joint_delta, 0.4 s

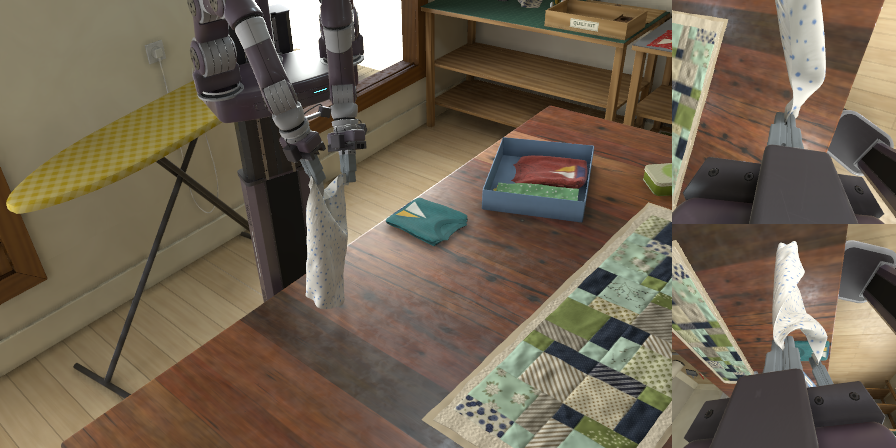R joints -4 19 43 78 25 37 53, 489 -103 409, 8 26 -96, -93 -34 -17, 4. L joints -26 26 42 113 0 -32 -40, 400 22 320, 46 -23 -86, -83 -45 -33, 2. Torso joints 990. Base. Camera 1784 -618 1214, -76 32 -56, 44 89 -9

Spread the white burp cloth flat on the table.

R527465539533600480464496 L555464423507514708340501 B500500500
